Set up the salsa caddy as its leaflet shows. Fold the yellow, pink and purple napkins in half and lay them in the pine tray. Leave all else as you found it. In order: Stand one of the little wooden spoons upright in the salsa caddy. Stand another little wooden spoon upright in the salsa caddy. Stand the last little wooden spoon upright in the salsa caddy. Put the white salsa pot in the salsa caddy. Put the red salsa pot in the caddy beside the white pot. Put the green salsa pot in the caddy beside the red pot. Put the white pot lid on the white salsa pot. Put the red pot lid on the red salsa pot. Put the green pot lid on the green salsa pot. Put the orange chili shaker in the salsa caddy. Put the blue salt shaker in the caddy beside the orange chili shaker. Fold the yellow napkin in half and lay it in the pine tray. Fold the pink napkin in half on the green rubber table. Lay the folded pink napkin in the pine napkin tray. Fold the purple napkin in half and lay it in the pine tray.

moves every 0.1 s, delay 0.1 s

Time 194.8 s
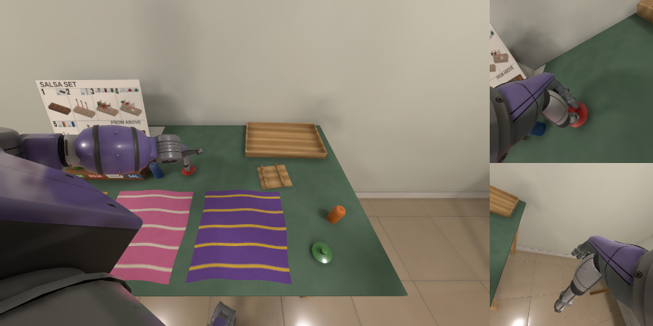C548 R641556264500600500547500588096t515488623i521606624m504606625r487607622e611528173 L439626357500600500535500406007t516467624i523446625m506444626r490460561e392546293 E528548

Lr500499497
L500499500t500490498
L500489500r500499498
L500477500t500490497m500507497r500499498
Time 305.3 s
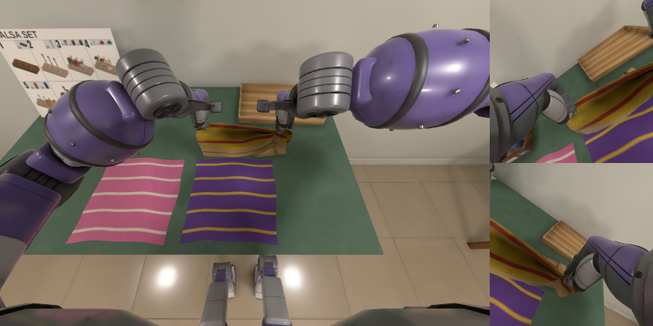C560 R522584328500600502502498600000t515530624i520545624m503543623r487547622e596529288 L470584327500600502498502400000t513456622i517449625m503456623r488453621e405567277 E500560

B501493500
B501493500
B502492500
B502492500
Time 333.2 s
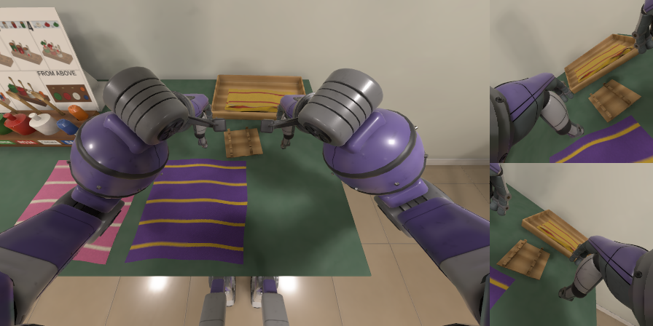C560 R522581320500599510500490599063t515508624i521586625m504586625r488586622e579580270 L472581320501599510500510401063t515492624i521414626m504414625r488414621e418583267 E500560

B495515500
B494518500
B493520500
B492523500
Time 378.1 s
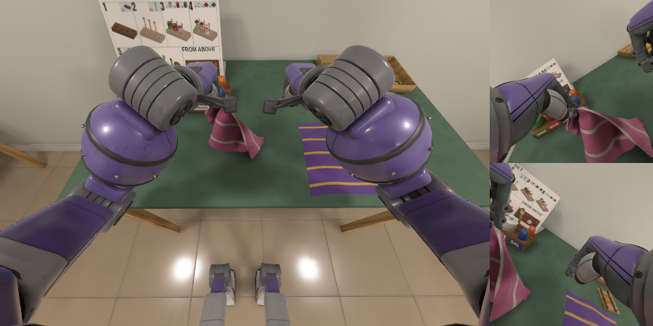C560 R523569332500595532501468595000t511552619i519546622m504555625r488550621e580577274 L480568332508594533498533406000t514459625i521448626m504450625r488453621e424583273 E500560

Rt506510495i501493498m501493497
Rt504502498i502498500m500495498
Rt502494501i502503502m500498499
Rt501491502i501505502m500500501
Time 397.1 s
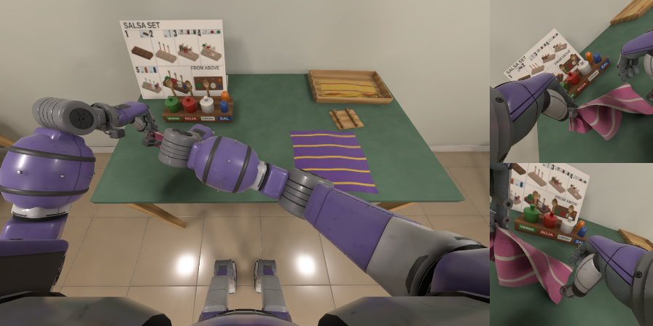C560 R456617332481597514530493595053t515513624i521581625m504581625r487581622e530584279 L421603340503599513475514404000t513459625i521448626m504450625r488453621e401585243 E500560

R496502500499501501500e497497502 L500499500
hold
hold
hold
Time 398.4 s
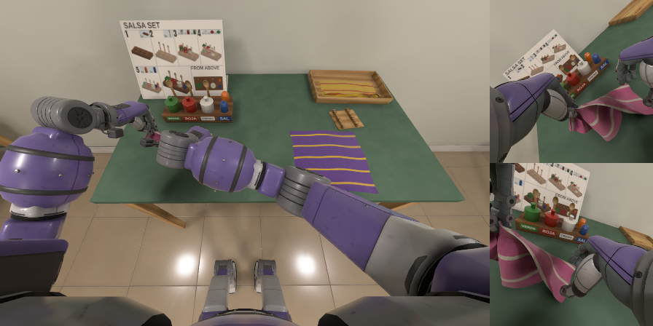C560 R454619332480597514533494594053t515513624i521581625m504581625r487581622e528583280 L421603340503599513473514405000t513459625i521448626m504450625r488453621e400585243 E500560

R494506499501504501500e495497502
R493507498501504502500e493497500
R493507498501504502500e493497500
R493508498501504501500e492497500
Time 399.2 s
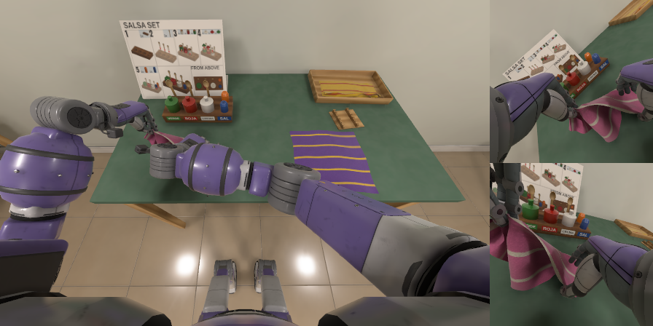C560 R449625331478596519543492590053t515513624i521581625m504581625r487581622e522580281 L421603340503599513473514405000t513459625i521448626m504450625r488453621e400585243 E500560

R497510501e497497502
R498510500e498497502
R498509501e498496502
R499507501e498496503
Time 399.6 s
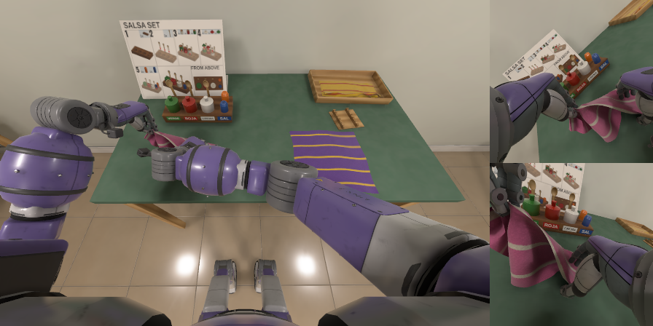C560 R448629331478596519543492590053t515513624i521581625m504581625r487581622e521579282 L421603340503599513473514405000t513459625i521448626m504450625r488453621e400585243 E500560

R499505500e499497503
R500503500e500498502
hold
hold
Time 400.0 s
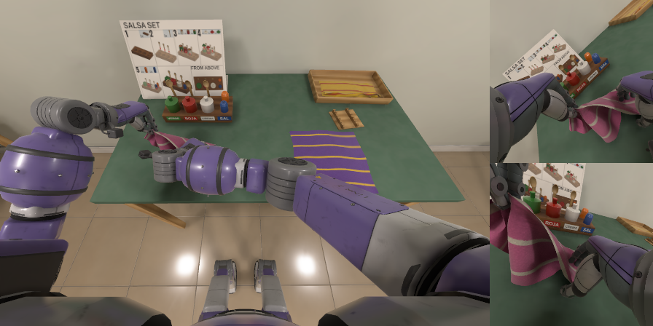C560 R448631332478596519543492590053t515513624i521581625m504581625r487581622e521578283 L421603340503599513473514405000t513459625i521448626m504450625r488453621e400585243 E500560

R500500500 L500500500
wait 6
R499499499t500502500i500498500m500498500r500498500
R499498498t500508500i500492500m500493500r500492500
Rt500512500i500488500m500489500r500488500
Rt500511500i500488500m500489500r500488500
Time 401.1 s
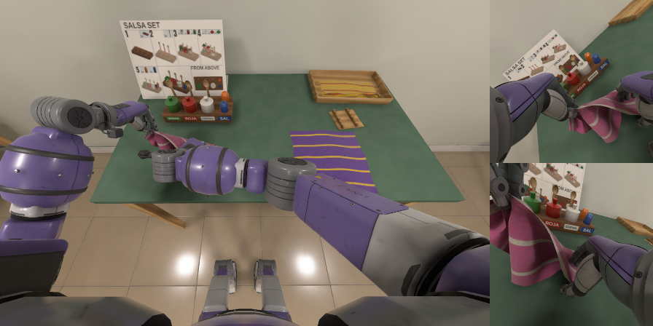C560 R448631331478596519543492590044t515517624i521576625m504577625r487576622e521578283 L421603340503599513473514405000t513459625i521448626m504450625r488453621e400585243 E500560

Rt500510500i500495500m500490500r500495500
Rt500503500i500495500m500496500r500495500
Rt500503500m500497500
Rt501509498i500493499m500498500r500493500
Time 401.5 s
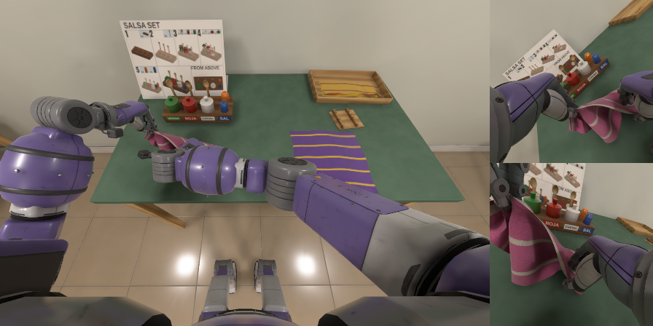C560 R448631331478596519543492590024t515527625i521566625m504566625r487567622e521578283 L421603340503599513473514405000t513459625i521448626m504450625r488453621e400585243 E500560

Rt502520494i500488497m500494499
Rt502522493i500487496m500493498r500495500
Rt501510497i500493498m500495499r500496500
Rt500500501i500498500m500498500r500496500
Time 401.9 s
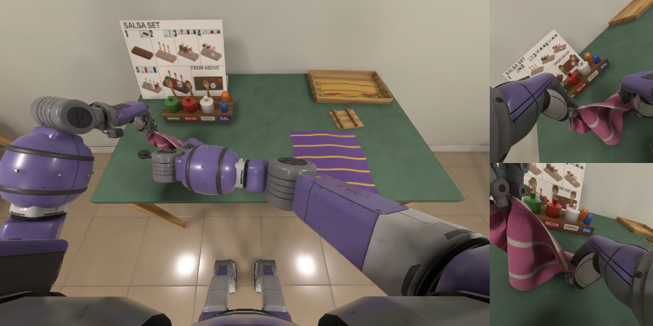C560 R448631331478596519543492590001t516543621i521556623m504561624r487561622e521578283 L421603340503599513473514405000t513459625i521448626m504450625r488453621e400585243 E500560

Rt500497501i500499500m500500501
Rt499496502r500498500
Rt499496502i500500501r500498500
Rt499496501i500501501
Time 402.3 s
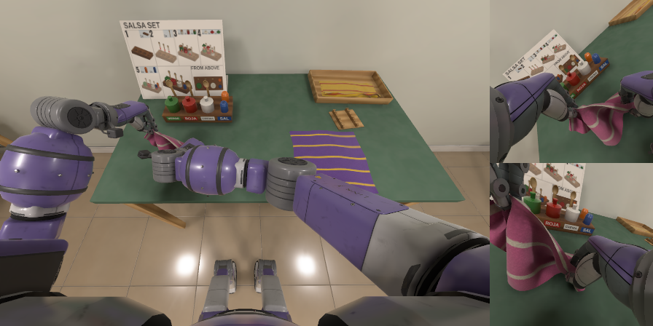C560 R448631331478596519543492590002t516540622i521556624m504559624r487557622e521578283 L421603340503599513473514405000t513459625i521448626m504450625r488453621e400585243 E500560

Rt500498501r500498500
Rt500495501i500504501m500501501r500503500
Rt500492501i500508501m500505501r500510500
Rr500508499
Ri500504500r500506500
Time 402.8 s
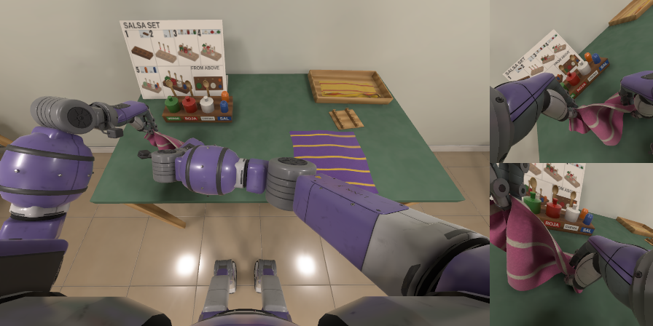C560 R448631331478596519543492590016t515531624i521562626m504562625r487561622e521578283 L421603340503599513473514405000t513459625i521448626m504450625r488453621e400585243 E500560

Rt500498500i500502500m500502500r500503500
R500500501t500493500i500507500m500507500r500508500
R501501502t500488500i500512500m500512500r500511500
Rt500485500i500514500m500514500r500512500
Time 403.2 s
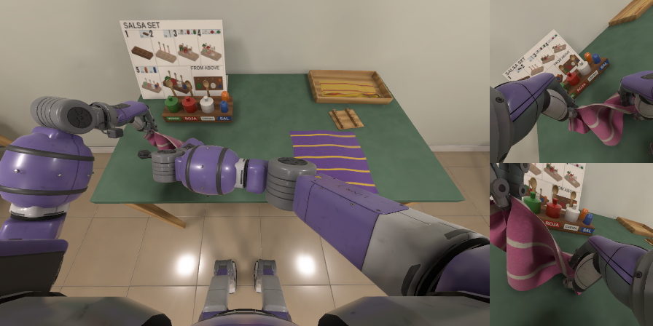C560 R448631331478596519543492590024t515528624i521567626m504566626r487567621e521578283 L421603340503599513473514405000t513459625i521448626m504450625r488453621e400585243 E500560

Rm500510500r500511500
hold
hold
hold
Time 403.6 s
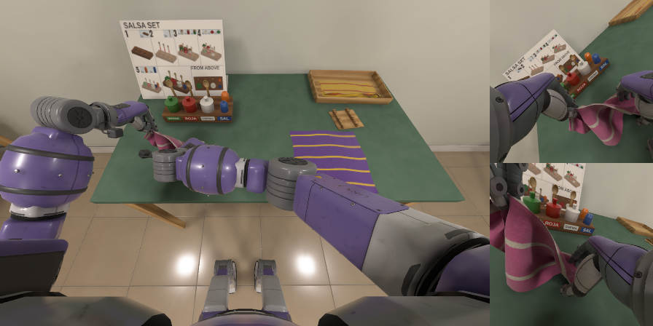C560 R448631332478596519543492590053t515513624i521580626m504581626r487582621e521578283 L421603340503599513473514405000t513459625i521448626m504450625r488453621e400585243 E500560

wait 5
R500498500
R500495500
R499492500
R499490500
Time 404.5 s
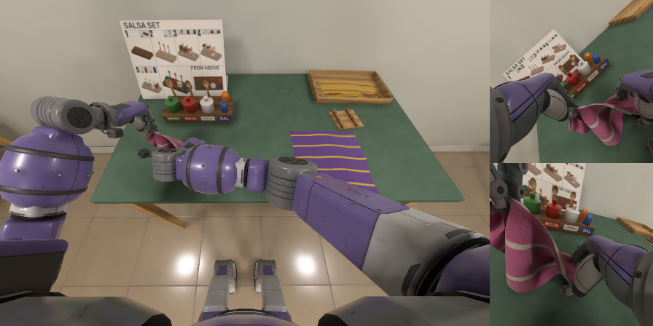C560 R448630332478596519543492590053t515513624i521580626m504581626r487582621e521578283 L421603340503599513473514405000t513459625i521448626m504450625r488453621e400585243 E500560

R499490498
R498492496
R498495496
R498496497
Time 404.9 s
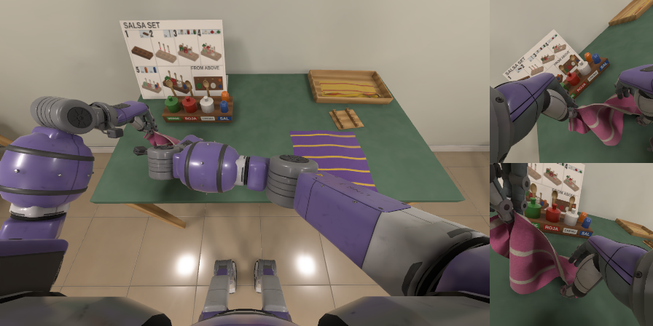C560 R447626331478596519543492590053t515513624i521580626m504581626r487582621e521577284 L421603340503599513473514405000t513459625i521448626m504450625r488453621e400585243 E500560

hold
R499499499
hold
hold
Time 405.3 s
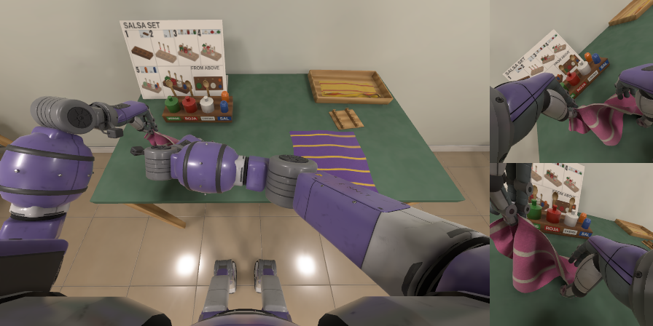C560 R447625330478596519543492590053t515513624i521580626m504581626r487582621e521577284 L421603340503599513473514405000t513459625i521448626m504450625r488453621e400585243 E500560

hold
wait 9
R500501500502501500500
R499503500503502499500
R498505499505502498500
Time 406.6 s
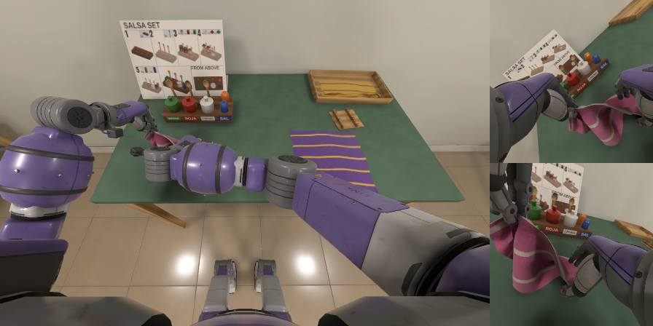C560 R447626330479595521544490589053t515513624i521580626m504581626r487582621e520577283 L421603340503599513473514405000t513459625i521448626m504450625r488453621e400585243 E500560

R498505499506502497500
R498505499506502497500
R498505500506502497500
R498506499507502497500
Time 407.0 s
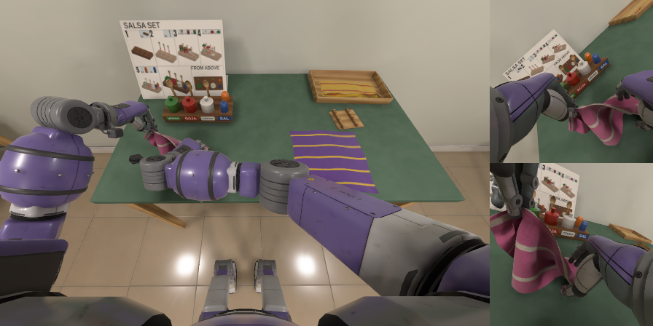C560 R446627330483594529546481587053t515513624i521580626m504581626r487582621e517577281 L421603340503599513473514405000t513459625i521448626m504450625r488453621e400585243 E500560

R498506499507502498500
R498504499505502498500
R499502499503501499500
R499501500502501499500
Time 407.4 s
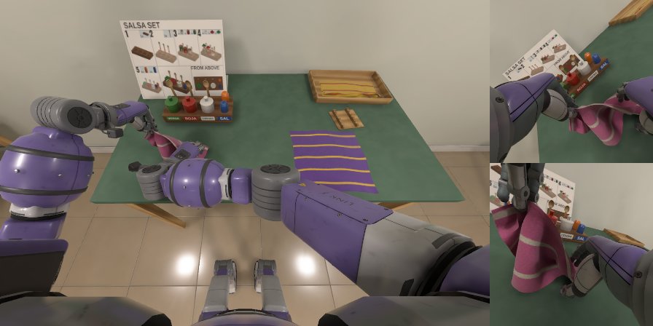C560 R446629330487592537547473584053t515513624i521580626m504581626r487582621e513578278 L421603340503599513473514405000t513459625i521448626m504450625r488453621e400585243 E500560

hold
R500500500500500500500
hold
hold
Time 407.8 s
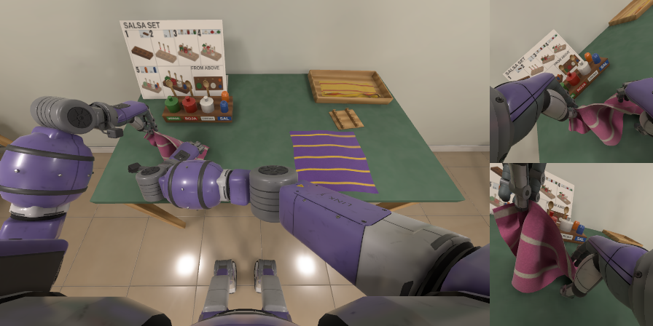C560 R446629330488591539548471583053t515513624i521580626m504581626r487582621e512578277 L421603340503599513473514405000t513459625i521448626m504450625r488453621e400585243 E500560

R500500501t500504500i500497500m500497500r500497500
R501500502t500509500i500491500m500491500r500492500
R501500504t500505500i500495500m500494500r500493500
R502500505t500508499i500496499m500498499r500493500
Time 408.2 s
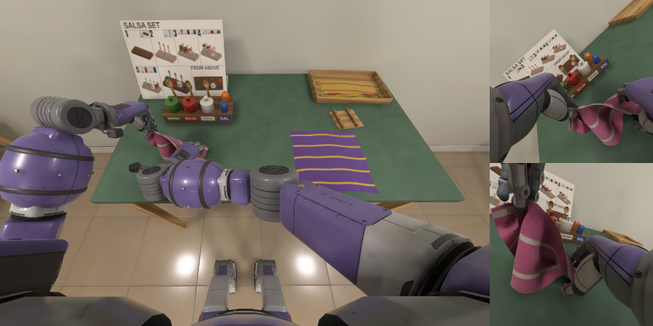C560 R446630331488592538548471583042t515518624i521575626m504575626r487576622e512578278 L421603340503599513473514405000t513459625i521448626m504450625r488453621e400585243 E500560

R502499505t500501500i500497500m500497500r500498500
R502499505t500503500i500495500m500495500r500495500
R502500505t500503500
R502500505m500497500
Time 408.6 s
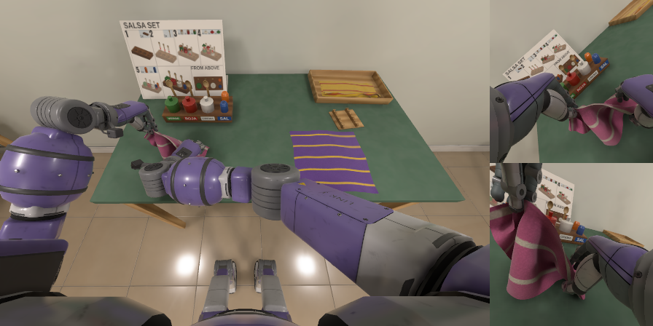C560 R447629333488592538548471583032t515522624i521569625m504570625r487570621e513577279 L421603340503599513473514405000t513459625i521448626m504450625r488453621e400585243 E500560

R502500505t500505499i500496499m500498499r500496500
R502500505t501514497i499491498m500495499r500494500
R502500504t500499500i499500500m500499500r500499500e501497505
R501500503t500505500i500497500m500497500r500497500
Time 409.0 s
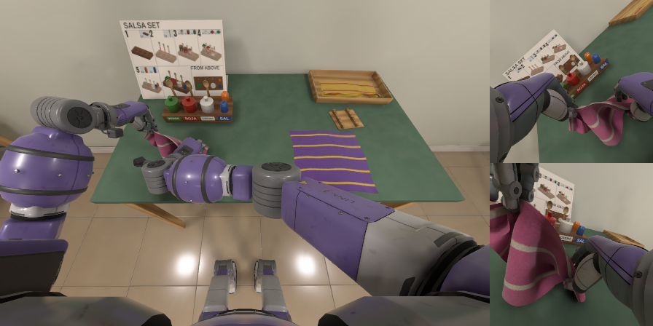C560 R447629335488592538548472583018t516531622i521563624m504566625r487565622e513577279 L421603340503599513473514405000t513459625i521448626m504450625r488453621e400585243 E500560

Rt499494502i501505501m500502501r500504500
hold
hold
Rm500501500
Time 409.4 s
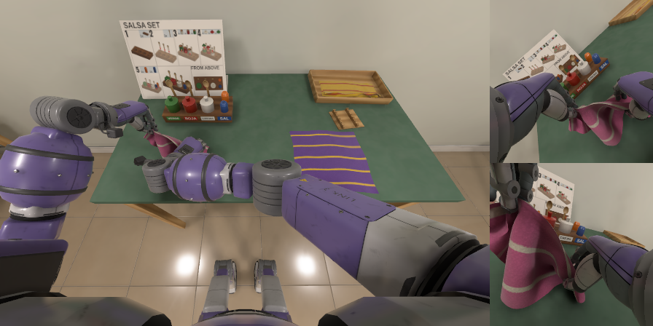C560 R447629335488591538548471583027t515526624i521568625m504568625r487569622e513576280 L421603340503599513473514405000t513459625i521448626m504450625r488453621e400585243 E500560

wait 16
R501499501t500503500i500499500m500497500r500498500
Rt500506500i500496500m500495500r500495500
R501498502m500495500
R501498503t500505500i500496500m500494500r500495500
R502498503t500504500i500496500m500494500r500495500
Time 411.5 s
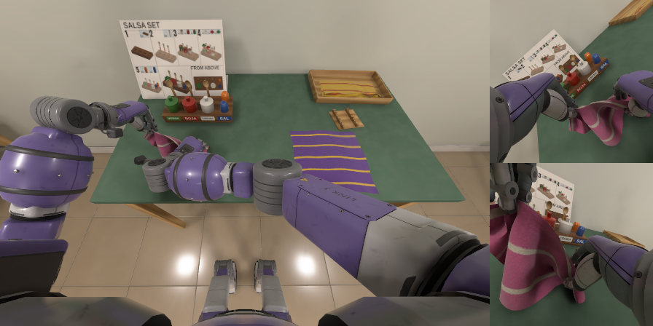C560 R448629336488591538548471583018t515531624i521565625m504563626r487564622e514576281 L421603340503599513473514405000t513459625i521448626m504450625r488453621e400585243 E500560

R502498503t500504500i500496500m500494500r500495500
R502498503t500504500i500495500m500494500r500495500
R501498503t500505500i500495500m500494500r500495500
R501498502t500505500i500495500m500494500r500495500
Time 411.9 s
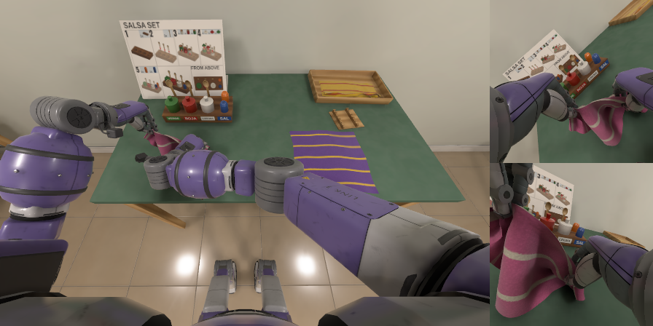C560 R449628337488591538548471583008t515535624i521560625m504557626r487559622e514576281 L421603340503599513473514405000t513459625i521448626m504450625r488453621e400585243 E500560

Rt500505500i500495500m500494500r500495500
Rt500505500i500495500m500494500r500495500
Rt500506500i500495500m500495499r500494500
Rt500507499i500494499r500494500
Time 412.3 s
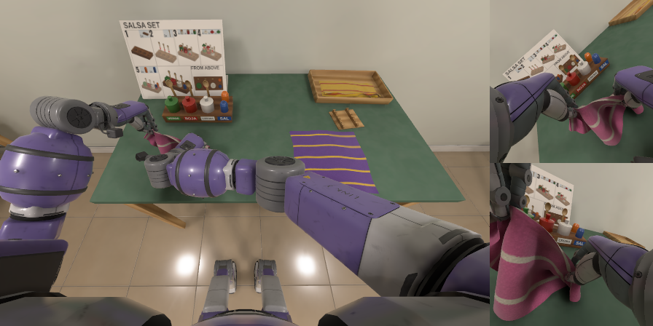C560 R449627338488592538548471583000t515539625i522555626m503550627r487552622e515575282 L421603340503599513473514405000t513459625i521448626m504450625r488453621e400585243 E500560

Rt500503499i499493499
Rt500509497m501495498
Rt501520492i498489495m501492496
Rt503530486i498484492m502490494
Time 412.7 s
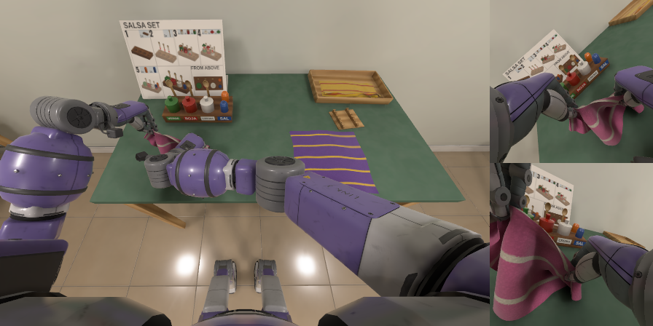C560 R449627338488591538548471583000t515539626i521552626m503549627r487547622e515575282 L421603340503599513473514405000t513459625i521448626m504450625r488453621e400585243 E500560

Rt503533485i498482492m502489494
hold
hold
hold
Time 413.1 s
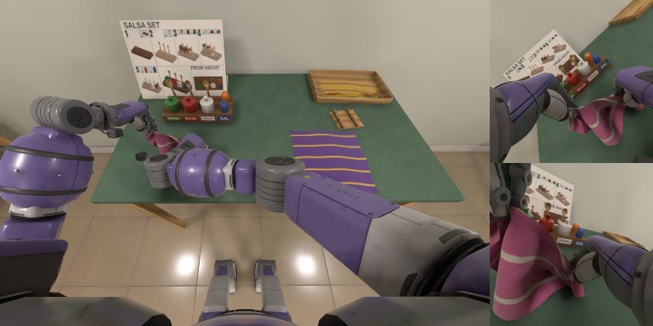C560 R449627338488591538548471583000t519540625i524553626m509551628r487547622e515575282 L421603340503599513473514405000t513459625i521448626m504450625r488453621e400585243 E500560

Ri494483492
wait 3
Ri492485493
hold
R501498501500499500500 L500499500
R502495501500498499500t500531485 L500498500500500499500
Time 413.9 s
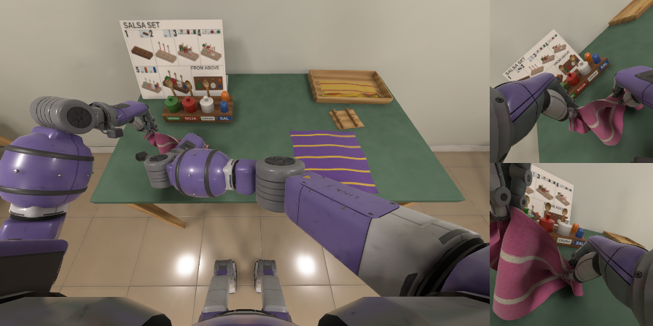C560 R449627338488592538547471583000t519541625i528550626m509551628r487547622e515575282 L421603340503599513473514405000t513459625i521448626m504450625r488453621e400585243 E500560

R503492501500497499500 L501496500
R505490501499496499500 L501494500501499499500
R506488501499495499500 L501493500501499499500
R507487501500495498500 L502493500501499499500
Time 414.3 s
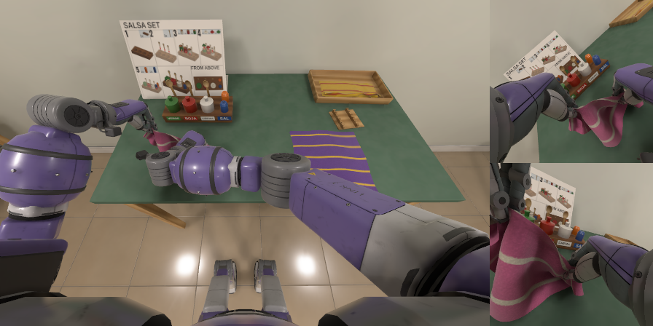C560 R451623338487592537543471586000t519541625i528550626m509551628r487547622e520575285 L421601340504599514475515404000t513459625i521448626m504450625r488453621e400585243 E500560

R507486501500495498500 L503493501501500499500
R507486501499494498500 L503493501501500498500
R508487501499494498500 L504493500
R508487501500495498500 L505493500501499499500
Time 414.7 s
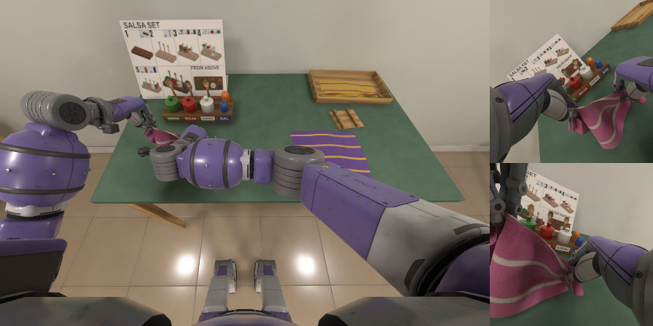C560 R454618338487593535534471589000t519541625i528550626m509551628r487547622e527574289 L422598340507599516475517405000t513459625i521448626m504450625r488453621e400584244 E500560

R508486501500495499500e515492510 L505493500501499499500
R509487501499495499500 L505493500501499498500
R510488501499494498500 L505494501
R510489501499494498500 L505495501501500499500
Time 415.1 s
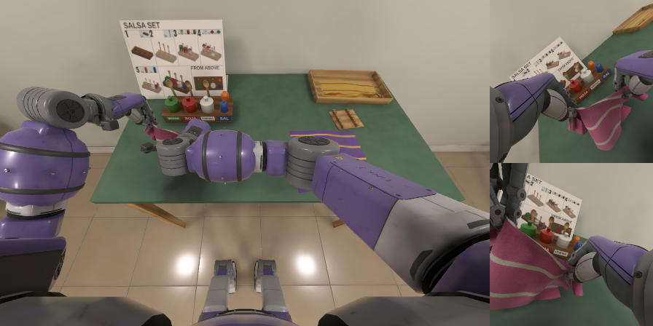C560 R457612339486593534527470592000t519541625i528550626m509551628r487547622e534571293 L425595340508598517477519404000t513459625i521448626m504450625r488453621e401585245 E500560

R509488502500495498500 L506494500501500499500
R510488501500495498500 L506494500501499498500
R510490501499495498500 L506495501501499498500
R510490501499494499500 L507496501
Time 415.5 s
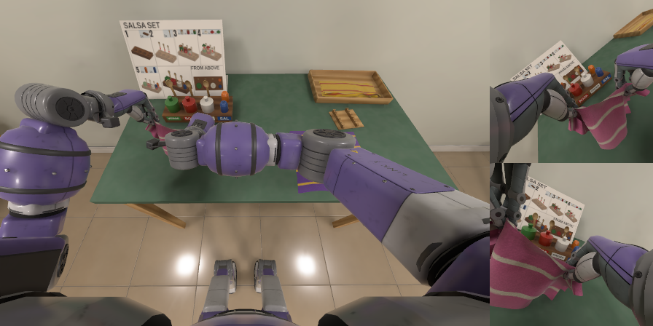C560 R462607339486594532518470594000t519541625i528550626m509551628r487547622e540569295 L427592341510598519478520405000t513459625i521448626m504450625r488453621e402585245 E500560

R511490501500494499500 L507497500501500499500
R511491501500495498500 L507496500501499499500
R511491501499497498500 L507496500501499499500
R511491502499498498500e513491505 L508496501501499500500
